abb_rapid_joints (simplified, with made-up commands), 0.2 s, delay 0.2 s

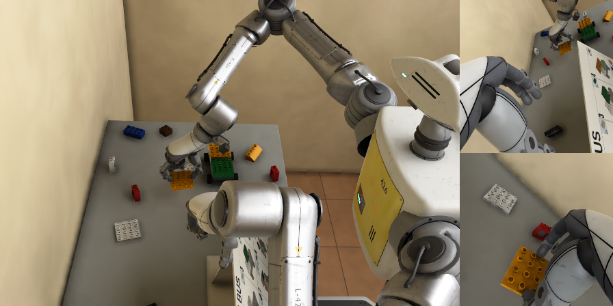R joints 91 80 -107 118 -126 40 -111, 558 -285 72, 0 0 -100, 99 16 0, 33, tips 14 17 126, 16 84 128, 7 48 71, -11 46 63. L joints 61 60 -8 132 105 -97 20, 479 182 370, 0 0 -100, -45 89 0, 67, tips 12 -9 134, 25 -92 136, 7 -92 135, -11 -43 71. Torso joints 615. Base. Camera 510 738 1076, -6 -75 -66, -100 3 6
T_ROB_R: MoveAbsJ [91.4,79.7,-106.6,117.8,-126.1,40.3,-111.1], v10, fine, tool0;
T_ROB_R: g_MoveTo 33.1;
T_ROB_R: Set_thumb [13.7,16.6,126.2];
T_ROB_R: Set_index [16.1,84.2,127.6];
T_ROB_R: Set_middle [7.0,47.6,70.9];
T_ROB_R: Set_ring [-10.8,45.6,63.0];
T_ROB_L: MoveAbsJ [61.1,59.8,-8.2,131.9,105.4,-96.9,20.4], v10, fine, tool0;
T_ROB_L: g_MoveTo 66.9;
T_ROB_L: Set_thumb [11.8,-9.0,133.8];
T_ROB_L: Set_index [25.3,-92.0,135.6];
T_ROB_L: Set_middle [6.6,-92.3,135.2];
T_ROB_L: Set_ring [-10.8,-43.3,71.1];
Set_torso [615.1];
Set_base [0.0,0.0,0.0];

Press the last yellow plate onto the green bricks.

T_ROB_R: MoveAbsJ [93.5,95.0,-110.5,129.6,-127.4,41.0,-113.2], v400, fine, tool0;
T_ROB_R: g_MoveTo 18.6;
T_ROB_R: Set_thumb [13.7,25.5,124.2];
T_ROB_R: Set_index [17.1,76.2,125.6];
T_ROB_R: Set_middle [7.0,48.6,68.0];
T_ROB_R: Set_ring [-10.8,46.1,59.9];
T_ROB_L: MoveAbsJ [61.1,59.8,-8.3,131.8,105.3,-96.9,20.4], v10, fine, tool0;
T_ROB_L: g_MoveTo 66.8;
T_ROB_L: Set_thumb [11.5,-8.7,133.8];
T_ROB_L: Set_index [25.2,-91.8,135.6];
T_ROB_L: Set_middle [6.6,-92.3,135.1];
T_ROB_L: Set_ring [-10.8,-43.2,71.1];
Set_base [0.1,-0.1,0.0];
